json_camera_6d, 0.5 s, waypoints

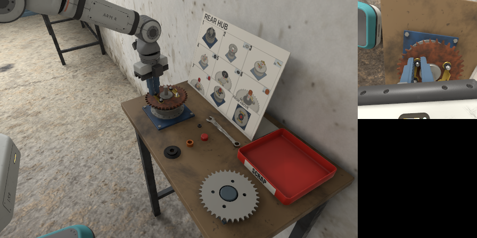R -89 -102 911, 4 76 65, 75 -45 49, 12. Base. Camera 605, -4 -76 -65
{"arm": {"position": [-0.089, -0.102, 0.911], "rotation": [-0.664, -0.463, 0.587, 0.746, -0.454, 0.487], "gripper": 0.012}, "base": [0.000, 0.000, 0.000]}

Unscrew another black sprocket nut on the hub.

{"arm": {"position": [-0.088, -0.102, 0.911], "rotation": [-0.394, -0.584, 0.710, 0.918, -0.284, 0.276], "gripper": 0.027}, "base": [0.000, 0.000, 0.000]}
